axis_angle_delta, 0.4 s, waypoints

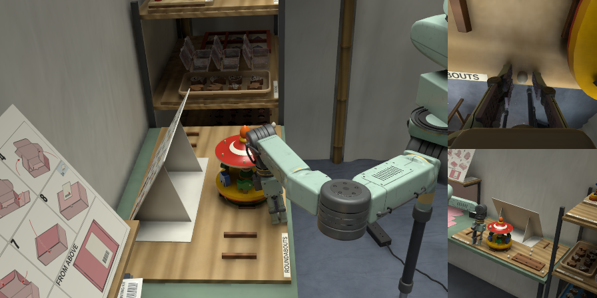R 547 -191 38, -16 4 -99, -24 -97 0, 32. Base. Camera 933 808 916, -20 -83 -53, -96 27 -6

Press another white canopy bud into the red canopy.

position: 0.0 0.0 0.0; gripper: 0.9
